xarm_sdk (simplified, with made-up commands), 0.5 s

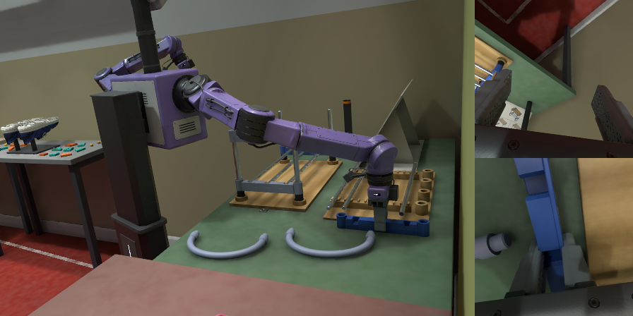R 245 -746 7, 0 0 -100, 94 35 0, 23. L 424 276 371, 32 -22 -92, 56 83 0, 94. Base. Camera -713 -1305 543, 62 74 -27, 74 -67 -12
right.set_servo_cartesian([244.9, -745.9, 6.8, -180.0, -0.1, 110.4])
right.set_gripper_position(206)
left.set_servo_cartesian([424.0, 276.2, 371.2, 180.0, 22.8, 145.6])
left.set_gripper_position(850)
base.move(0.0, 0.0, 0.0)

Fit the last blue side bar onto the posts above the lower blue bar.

right.set_servo_cartesian([273.9, -699.8, 90.5, -180.0, -0.1, 110.4])
right.set_gripper_position(0)
left.set_servo_cartesian([424.0, 276.4, 371.1, 180.0, 22.8, 145.6])
